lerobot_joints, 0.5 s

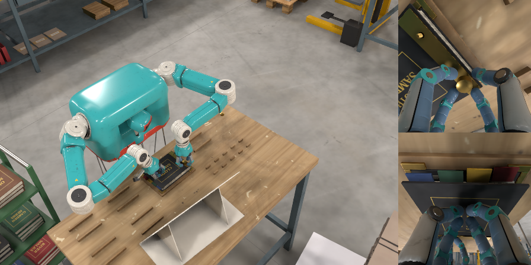R joints 65 46 -64 132 75 -73 -39, 310 -59 57, 2 41 -91, -72 64 27, 9, tips 0 -11 123, 12 0 123, 0 11 123, -12 0 123. L joints 86 36 -79 115 -92 84 -168, 351 68 57, -1 1 -100, -12 99 1, 31, tips 0 22 123, 22 0 123, 0 -22 123, -22 0 123. Torso joints 429. Base. Camera 1316 -731 1494, -52 48 -71, 71 70 -4
{"right_j1.pos": 65.2, "right_j2.pos": 46.3, "right_j3.pos": -64.3, "right_j4.pos": 132.4, "right_j5.pos": 74.5, "right_j6.pos": -72.9, "right_j7.pos": -39.4, "right_grip.pos": 7, "right_thumb_x.pos": 0.0, "right_thumb_y.pos": -11.2, "right_thumb_z.pos": 123.3, "right_index_x.pos": 12.2, "right_index_y.pos": 0.0, "right_index_z.pos": 123.2, "right_middle_x.pos": 0.0, "right_middle_y.pos": 11.4, "right_middle_z.pos": 123.1, "right_ring_x.pos": -11.7, "right_ring_y.pos": 0.0, "right_ring_z.pos": 123.2, "left_j1.pos": 86.1, "left_j2.pos": 36.5, "left_j3.pos": -78.6, "left_j4.pos": 115.0, "left_j5.pos": -92.0, "left_j6.pos": 84.1, "left_j7.pos": -167.6, "left_grip.pos": 25, "left_thumb_x.pos": 0.0, "left_thumb_y.pos": 22.3, "left_thumb_z.pos": 123.4, "left_index_x.pos": 21.7, "left_index_y.pos": 0.0, "left_index_z.pos": 122.6, "left_middle_x.pos": 0.0, "left_middle_y.pos": -22.0, "left_middle_z.pos": 123.1, "left_ring_x.pos": -21.6, "left_ring_y.pos": 0.0, "left_ring_z.pos": 122.6, "t1.pos": 428.9, "forward.pos": 0.0, "left.pos": 0.0, "turn_left.pos": 0.0}

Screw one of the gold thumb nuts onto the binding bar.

{"right_j1.pos": 64.7, "right_j2.pos": 46.2, "right_j3.pos": -64.7, "right_j4.pos": 132.0, "right_j5.pos": 74.2, "right_j6.pos": -72.8, "right_j7.pos": -39.7, "right_grip.pos": 14, "right_thumb_x.pos": 0.0, "right_thumb_y.pos": -19.6, "right_thumb_z.pos": 126.9, "right_index_x.pos": 18.9, "right_index_y.pos": 0.0, "right_index_z.pos": 125.9, "right_middle_x.pos": 0.0, "right_middle_y.pos": 11.4, "right_middle_z.pos": 123.7, "right_ring_x.pos": -11.4, "right_ring_y.pos": 0.0, "right_ring_z.pos": 123.4, "left_j1.pos": 86.3, "left_j2.pos": 36.8, "left_j3.pos": -77.8, "left_j4.pos": 115.2, "left_j5.pos": -91.3, "left_j6.pos": 84.6, "left_j7.pos": -147.8, "left_grip.pos": 25, "left_thumb_x.pos": 0.0, "left_thumb_y.pos": 22.5, "left_thumb_z.pos": 123.4, "left_index_x.pos": 22.0, "left_index_y.pos": 0.0, "left_index_z.pos": 122.6, "left_middle_x.pos": 0.0, "left_middle_y.pos": -22.3, "left_middle_z.pos": 123.1, "left_ring_x.pos": -23.0, "left_ring_y.pos": 0.0, "left_ring_z.pos": 123.6, "t1.pos": 428.6, "forward.pos": 0.0, "left.pos": 0.0, "turn_left.pos": 0.0}
